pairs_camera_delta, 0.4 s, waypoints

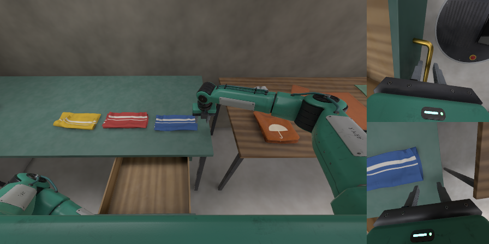R 101 -7 800, 1 56 83, 100 0 -1, 47. L -164 468 628, 1 36 93, -1 93 -36, 28. Base. Head 0 50. Camera 1504, 0 -64 -77

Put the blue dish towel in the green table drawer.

R: position x=+0 y=+0 z=+0 | L: position x=+0 y=-31 z=-53 rotation rx=+10.3 ry=-0.1 rz=-0.2 | head pan=+0.0 tilt=+0.1
